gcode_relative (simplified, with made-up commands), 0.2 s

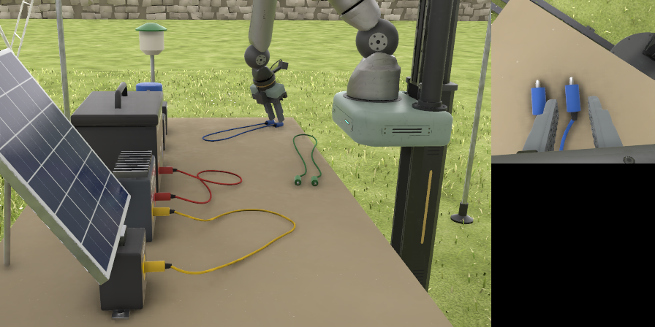R 283 -209 815, -33 -26 -91, -63 78 1, 30. Base. Camera 558 1557 1230, -10 -95 -31, -100 9 2

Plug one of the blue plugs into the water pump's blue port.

G91 G1 X-3.4 Y-2.8 Z-11.4
